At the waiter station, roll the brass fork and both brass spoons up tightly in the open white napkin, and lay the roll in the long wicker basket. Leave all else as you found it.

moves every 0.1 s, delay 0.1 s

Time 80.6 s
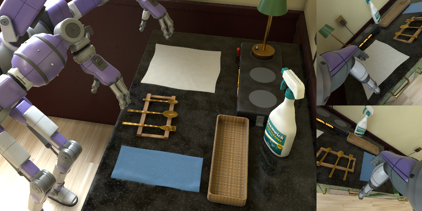C542 R466687469500600500588500453096t515488623i521606624m504606625r487607622e394663430 L499698578500600500412500547096t515512623i521394624m504394625r487393622e442687643

hold
B504502504
B515507515
B528515530
B539521541
B546525548
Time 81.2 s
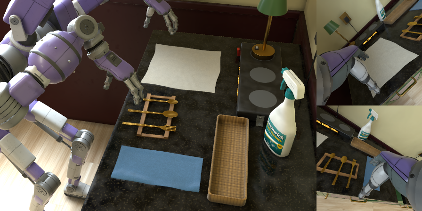C542 R480686475500600500591500459096t515488623i521606624m504606625r487607622e406663431 L506697586501600500409500541096t515512623i521394624m504394625r487393622e444687647

B547525548
B543523545
B536519537
B523512524
B509505510
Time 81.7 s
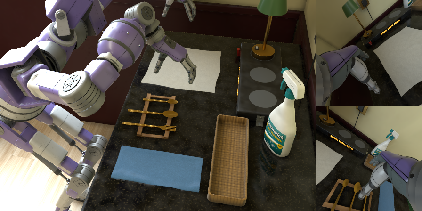C542 R517687498500600500597500474096t515488623i521606624m504606625r487607622e452663443 L524698612500600500403500526096t515512623i521394624m504394625r487393622e452687662

hold
hold
hold
hold
hold
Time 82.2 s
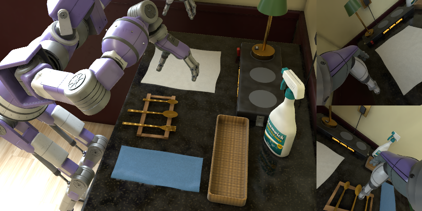C542 R517687499500600500597500475096t515488623i521606624m504606625r487607622e456663444 L524698613500600500403500525096t515512623i521394624m504394625r487393622e453687663

hold
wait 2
L500502498499501500500
L499503496498502501500
Re500500500 L499504493497502501500e504508499
L499506490497503501500e507512498
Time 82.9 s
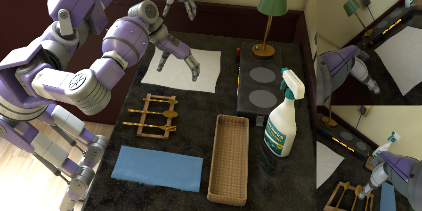C542 R518687499500600500597500475096t515488623i521606624m504606625r487607622e456663444 L524698612500600499403500526096t515512623i521394624m504394625r487393622e453688663

L500506487496505501500e508512497
L500506483496507501500e510512496
L499505478496508501500e515513493
L499504473496509501500e517512492
L499502470497510500500e518509491
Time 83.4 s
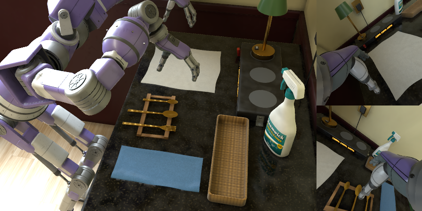C542 R518687499500600500597500475096t515488623i521606624m504606625r487607622e456663444 L523701603497600492407500536096t515512623i521394624m504394625r487393622e458695661

L498500467498512499500e520507489
L497498466499513499500e522502487
L496496466500513499500e522499487
L494495466501512499500e523495485
L493494468502512498500e521494486
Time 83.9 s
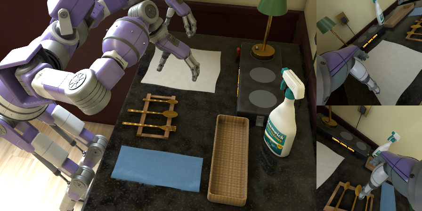C542 R518687499500600500597500475096t515488623i521606624m504606625r487607622e456663444 L522701585496599490417502556096t515512623i521394624m504394625r487393622e470697654

L493494472503511497500e517490488
L493494476504510498500e516489488
L494494480504508498500e513489490
L495496484503506498500e510490491
L496497489502504498500e505493496
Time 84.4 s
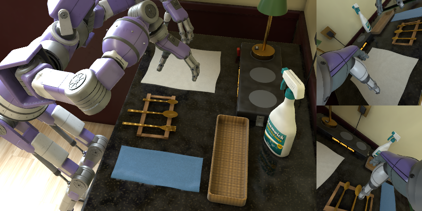C542 R518687499500600500597500475096t515488623i521606624m504606625r487607622e456663444 L518698571498600498430500571096t515512623i521394624m504394625r487393622e480692647

L497498493501503499500
L499499497
hold
L500500500500500500500
hold
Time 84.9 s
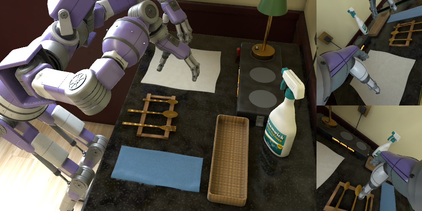C542 R518687499500600500597500475096t515488623i521606624m504606625r487607622e456663444 L517697568500600500433500575096t515512623i521394624m504394625r487393622e482690645

Lr500501500
R498500493t500506501i500494501m500494500r500494500 L499501493500502500500t500494501i500506501m500506500r500506500
R494500483t500511501i500489501m500488500r500488500 L496503481500506500500t500489501i500511501m500512500r500512500
R490499472t500511501i500488501m500488500r500488500 L492505469500511500500t500488501i500512501m500512500r500512500
R487499463t500512500i500488500m500488500r500488500 L490507459500514500500t500487500i500512500m500512500r500512500
R485499460t500512500i500489500m500488500r500488500 L489508454500515500500t500488500i500511500m500512500r500512500
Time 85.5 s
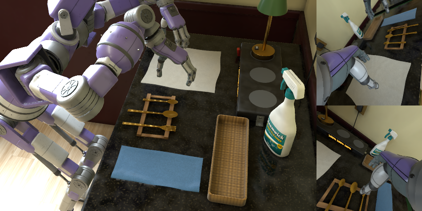C542 R514686490500600500597500475079t515499624i521593626m504594625r488594622e451665439 L514699558500600500443500582079t515500624i521407626m504406625r488406622e487691640

R485499460t500512500i500489500m500488500r500488500 L489508454500515500500t500488500i500511500m500512500r500512500e522502468
R486499460500499500500t500512500i500489500m500488500r500488500 L489507455500515500500t500488500i500511500m500512500r500512500
R486499459t500511500i500489500m500489500r500490500 L488507455499515500500t500489500i500511500m500512500r500512500
R485499458t500504500i500498500m500499500r500495500 L488508454499515500500t500491500i500505500m500505500r500505500
R485499459t501517497i500491498m500495499r500497500e470508486 L489508455500515500500t500498500i500505500m500505500r500505500
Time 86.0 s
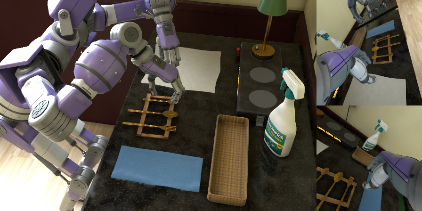C542 R506686467500600500597500476043t515517624i521575626m504576625r488576622e435671427 L508703532500600500469500595042t515482624i521425626m504425625r488425622e499693621

R486499460t500502500i500498500m500498500e470507488 L489507455500515499500t500498500
R486498460t500507499i500494499m500496499e472507490 L489508455499515499500t500496499i500504499r500502500
R485499459t499495501i500502500m500499500 L489508455499515500500t501484497i500510498m500505499
R485499459i500502500 L489508455500516500500t500497500i500502500m500501500
R486499460500499500500 L489512457500515500500t500504501i500497501m500499500
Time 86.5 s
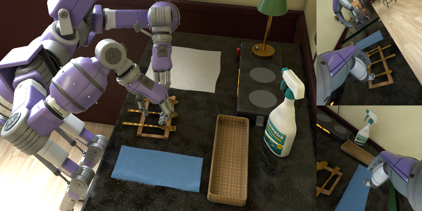C542 R498685445500600500597500476034t515524624i521571625m504573625r488574622e419676420 L502707507500600500498500600024t516471623i521434624m504430625r488428622e505694598

R486499460t500498500 L490518461499513500500i500495501
R488499465 L493522474499508500500
R491499474 L497523489
R495499486 L500516498499501500500
R498500495 L501507501
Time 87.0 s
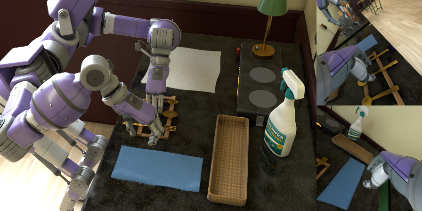C542 R491685427500600501597500477038t515521624i521573625m504573625r488574622e409680418 L498718493500600500514500599034t515478624i521429626m504428625r488428622e505700583

hold
R500500500
Lt500498500i500501500r500501500
L500501500r500504500
L501503501t501488497i500507498m500503499
L502505501501500500500t500497500i500503500m500503500
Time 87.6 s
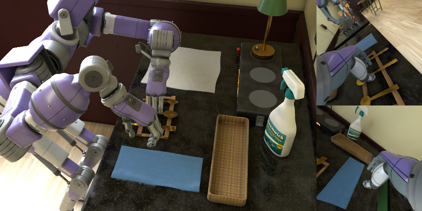C542 R491685426500600500597500477038t515521624i521573625m504573625r488574622e408680418 L498719493500600499515501599032t515476624i521430625m504428625r488430622e505701583

L503505501t500494499i500504500m500502500
L501505500t501483495i500509498m500505499
L500506500t499501500i500501500m500501500
L500506500t499508502i500496501m500501501
L500506500m500499501
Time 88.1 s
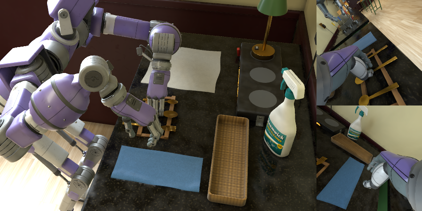C542 R491685426500600500597500477038t515521624i521573625m504573625r488574622e408680418 L499722493500600500515500599015t516465622i521437624m504433625r488432622e504703584

L500506500e500501503
L500506500e501499503
L501505500e500501502
L500505501
L500505500
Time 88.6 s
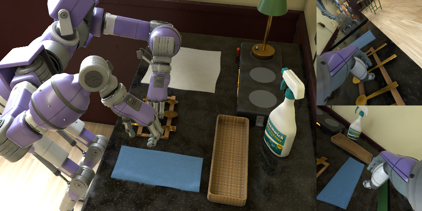C542 R491684426500600500597500477038t515521624i521573625m504573625r488574622e408680418 L499725493500600500515500599026t515473624i521433625m504433625r488432622e504703585

L500506500
L500506500
L500506500
L500500500
hold
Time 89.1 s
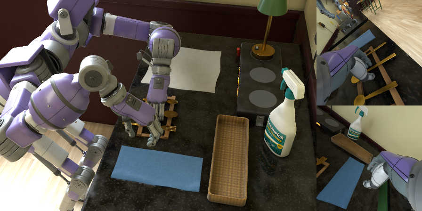C542 R491685426500600500597500477038t515521624i521573625m504573625r488574622e408680418 L499726493500600500515500599026t515474624i521433625m504433625r488432622e504705585

hold
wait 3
L500499500
L500497500
hold
hold
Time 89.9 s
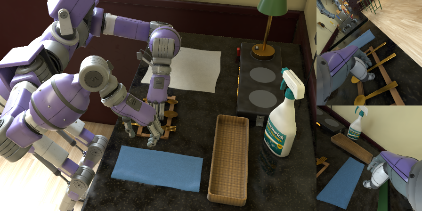C542 R491685426500600500597500477038t515521624i521573625m504573625r488574622e408680418 L499726493500600500515500599026t515474624i521433626m504433625r488432622e504704585

hold
Lt500494500i500505500m500505500r500505500
hold
Lt500495500i500506500m500505500r500505500
Lt500495500i500506500m500505500r500505500
Lt500496500i500506500m500505500r500505500
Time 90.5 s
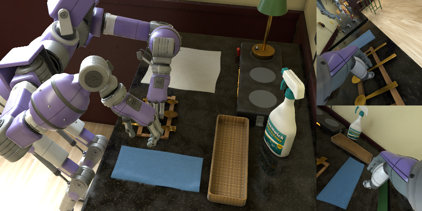C542 R491685426500600500597500477038t515521624i521573625m504573625r488574622e408680418 L499726493500600500515500599016t515468624i521438626m504438625r488437622e504704585

Lt500496500i500506500m500505500r500505500
Lt500495500i500506500m500505500r500505500
Lt500495500i500506500m500505500r500505500
Lt500500499i500501499m500506499r500506500
Lt501495498i500505498m500501499r500507500
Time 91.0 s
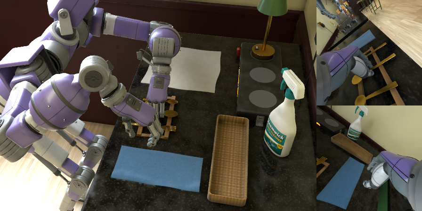C542 R491685426500600500597500477038t515521624i521573625m504573625r488574622e408680418 L499726493500600500515500599005t515464625i521445627m504445626r487444622e504704585

Lt501489496i500506497m500500499r500505500
Lt501484495i499508497m500500499
Lt501485496m500502499r500503499
Lt501487496i499509497
Lr501504498
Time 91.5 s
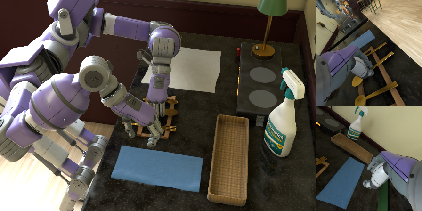C542 R491685426500600500597500477038t515521624i521573625m504573625r488574622e408680418 L499726493500600500515500599003t515463624i521445626m504446625r487449623e504704585

hold
hold
L500492500
L500483500
L500474502500499499500
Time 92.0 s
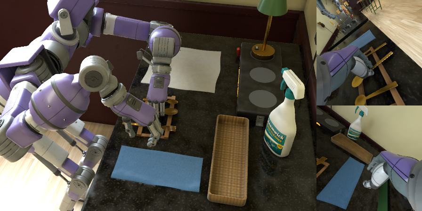C542 R491685426500600500597500477038t515521624i521573625m504573625r488574622e408680418 L499724493500600500515500599003t516463625i521445626m504447625r488450622e504704585

L501469507500496500500
L504475523500488500500
L508486539500479500500t499488496r500502499
L509495547500476500500
L509499548500475500500e494497549
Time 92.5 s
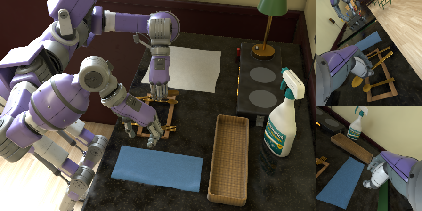C542 R491685426500600500597500477038t515521624i521573625m504573625r488574622e408680418 L501712503500600500496500600003t516463625i521445626m504447625r487450622e505697593

L509501548500474500500
L509501548500475500500
L509500547501476500500
L510500548501475500500
L509501547500475501500
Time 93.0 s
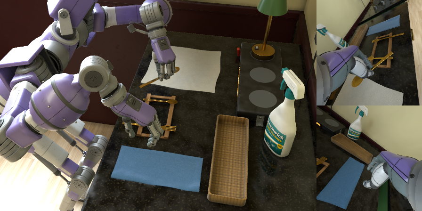C542 R491685426500600500597500477038t515521624i521573625m504573625r488574622e408680418 L506712529501600500451501587003t515464625i521445626m504447625r487450622e500696618

L509501547500475501500
L509500546501475500500e479493534
L509501548501474500500e476492534
L509503547501475500500
L509506544501477500500
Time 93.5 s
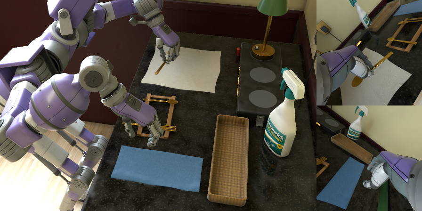C542 R491685426500600500597500477038t515521624i521573625m504573625r488574622e408680418 L511713556500600500415500553003t515464625i521445626m504447625r487450622e488694639

L506515529501485500500
L503523513500493500500
L501523504
L500519501
L500513500
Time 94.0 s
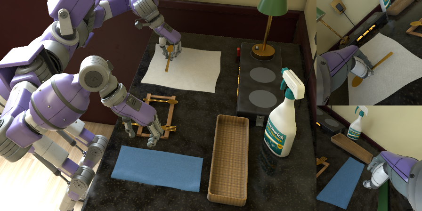C542 R491685426500600500597500477038t515521624i521573625m504573625r488574622e408680418 L514721569500600500405500531003t515464625i521445626m504447625r487450622e478696649

L500509499
L500505499
hold
hold
hold
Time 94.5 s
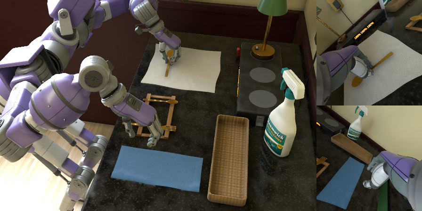C542 R491685426500600500597500477038t515521624i521573625m504573625r488574622e408680418 L514726569500600500405500531003t515464625i521445626m504447625r487450622e477697649

L500499500t499494498i500505498m500501499r500501499
Lt500499500i500501500m500501500r500501500
L500498500t500501500i500499500m500499500r500499500
Lt500501500i500498500m500498500r500498500
L500498500t500501500i500498500m500497500r500497500
L500496500t500502500i500497500m500496500r500497500
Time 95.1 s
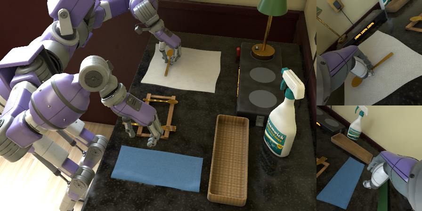C542 R491685426500600500597500477038t515521624i521573625m504573625r488574622e408680418 L514725569500600500405500531006t515466625i521443626m504446625r487449622e477697649

L500490500t500507499i500491499m500491500r501492499
L500483500t500512499i500487499m500486500r500482500
L499473498t500514500i500485500m500485501r501484500
L498469492500503500500t500509500i500491500r500490500e513488489
L495475473500512500500t500504500r500493500e522489478
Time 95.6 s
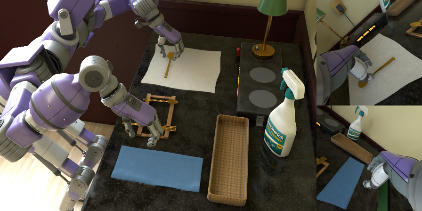C542 R491685426500600500597500477038t515521624i521573625m504573625r488574622e408680418 L514717569500600500405500531032t515477624i521430626m504431625r487432622e480695647

L491486453500520500500m500498500
L489494443500524500500
L488498441500526500500
L488499441500526500500
L488499442500525500500
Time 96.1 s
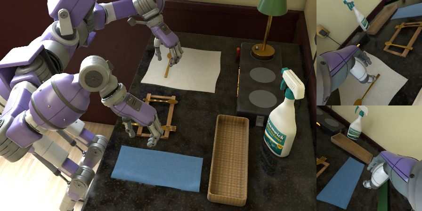C542 R491685426500600500597500477038t515521624i521573625m504573625r488574622e408680418 L509710545500600500422500563040t515481624i521426626m504426625r487426622e495693629

L488500441500525500500
L488500440499526500500e515500452
L489500442499525500500
L489499443499525500500
L488499441499526500500
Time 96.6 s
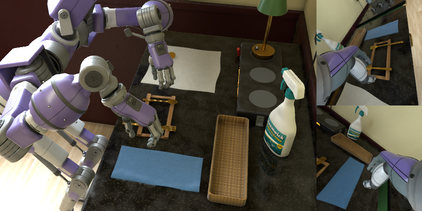C542 R491685426500600500597500477038t515521624i521573625m504573625r488574622e408680418 L502710512500600501461499592040t515481624i521426626m504426625r487425622e505693601

L488500443499525500500
L489502443499524500500
L490506446499523500500
L493514464499516500500
L497521485499507500500
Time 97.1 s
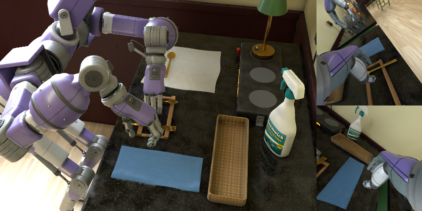C542 R491685426500600500597500477038t515521624i521573625m504573625r488574622e408680418 L496710481500600501508499600040t515481624i521426626m504426625r487425622e503693571

L501515498
L501505501
hold
L500500500
L501502500t500497500i500503500m500503500r500503500
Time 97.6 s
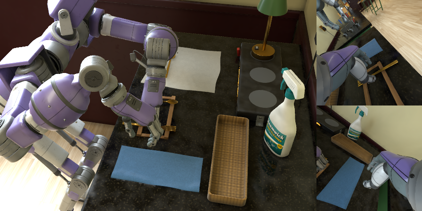C542 R491685426500600500597500477038t515521624i521573625m504573625r488574622e408680418 L495716477500600500514500599040t515481624i521426626m504425625r487425622e502697568

L502510502t500494500i500506500m500505500r500506500e501502505
L504518503500499500500m500505500
L503520502t500495500i500506500m500505500r500506500
L501517501t500496500i500506500m500505500r500506500
L500511500t500496500i500506500m500505500r500506500
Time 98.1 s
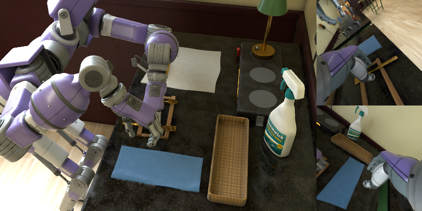C542 R491685426500600500597500477038t515521624i521573625m504573625r488574622e408680418 L496722477500600500513500599028t515475624i521432626m504431625r487432622e503700570

L500506500t500496500i500506500m500505500r500506500
Lt500496500i500506500m500505500r500506500
Lt500496500i500506500m500506500r500506500
Lt500496500i500506500m500506500r500506500
Lt500495500i500507500m500506500r500506500
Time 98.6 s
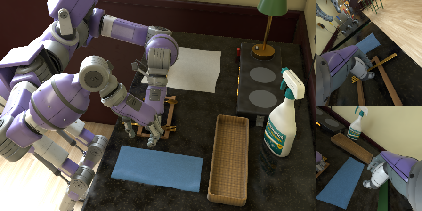C542 R491685426500600500597500477038t515521624i521573625m504573625r488574622e408680418 L496726477500600500513500599014t515469624i521442626m504439626r487442622e502702571

Lt500495500i500506500m500506500r500506499
Lt500495500m500506500
Lt500496499i499504498m500501499r500501499
Lt501491497i499506498r500501500
Lt501487495i499507497m500501498
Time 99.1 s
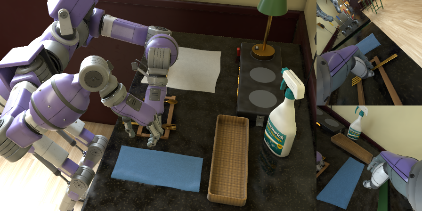C542 R491685426500600500597500477038t515521624i521573625m504573625r488574622e408680418 L496725477500600500513500599004t515467625i521448626m504447626r487448622e502702571

Lt501486495r501502499
Lr501503499
Lt501487496i500505498
L500499500r500501499
L500492500
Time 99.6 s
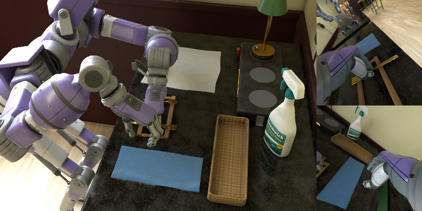C542 R491685426500600500597500477038t515521624i521573625m504573625r488574622e408680418 L496726477500600500513500599003t515467625i521449626m504447624r488448622e502702571

L500484500
L500475501500499500500
L501470506500497500500
L505475523500490500500
L508485541500481500500
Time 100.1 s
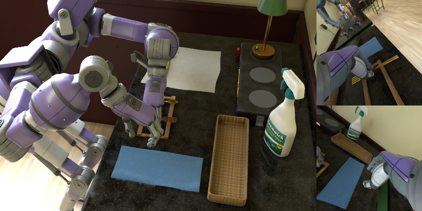C542 R491685426500600500597500477038t515521624i521573625m504573625r488574622e408680418 L496716479500600500511500599003t515467625i521450626m504447624r487448621e503696570

L510493550500477500500
L510498551501477501500e503497549
L510500552501476501500
L510500551500476500500
L510500552500476500500
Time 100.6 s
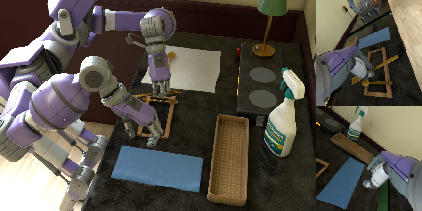C542 R491685426500600500597500477038t515521624i521573625m504573625r488574622e408680418 L501712504500600500471500596003t515467625i521450626m504447624r487448621e505695595

L510500550501477501500t502487496i499504498
L511500551501476501500
L510500552501476500500
L510500550501477500500e483493541
L510500551501476500500e481494538
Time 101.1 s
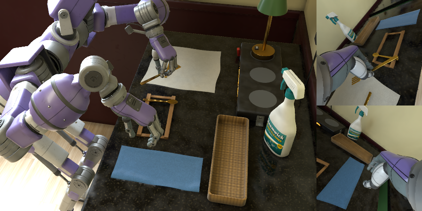C542 R491685426500600500597500477038t515521624i521573625m504573625r488574622e408680418 L507711533500600499431501573003t515467625i521449626m504447624r487448621e500695619

L510500551501476501500e479495536
L510501550501477501500
L510502550501477500500
L509506547501478500500
L506515531500486500500
